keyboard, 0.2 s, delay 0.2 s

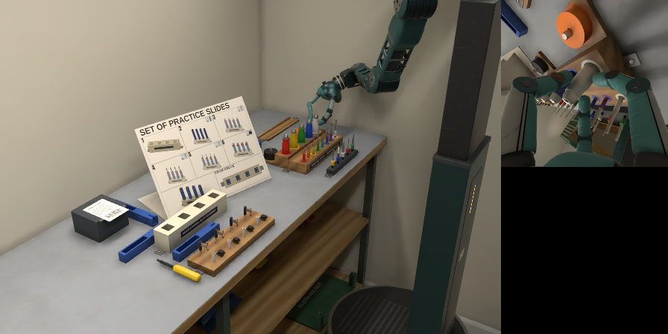R 249 832 1987, -42 81 -42, 90 31 -30, 35, tips 0 -27 152, 19 11 150, -24 14 152. Base. Camera 922, -1 46 89, 100 2 0

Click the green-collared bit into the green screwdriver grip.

> r4 z3 thumb 0 2 0 index -1 -1 0
